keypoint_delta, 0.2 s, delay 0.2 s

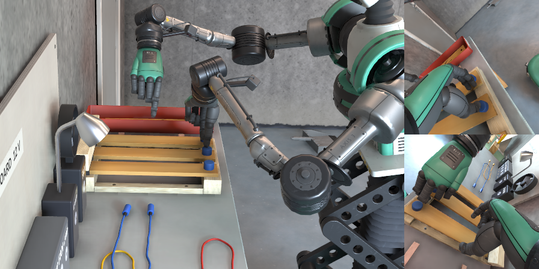R -91 534 1432, 0 100 1, 5 1 -100, 40, tips 15 9 124, 15 85 126, 6 43 74, -10 40 66, -22 39 60. L 41 589 1377, -1 100 -2, 4 -2 -100, 32, tips 14 -24 124, 24 -70 125, 7 -70 125, -10 -40 66, -21 -39 59. Base. Camera 1464, 2 39 92, 100 -5 0

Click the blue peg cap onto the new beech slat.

R497501500501500495501500504t500499500i500500500m500500500r500500500l500500500 L498470490504501485503499524t503511500i500491500m500491500r500500500l500500499 B500500500
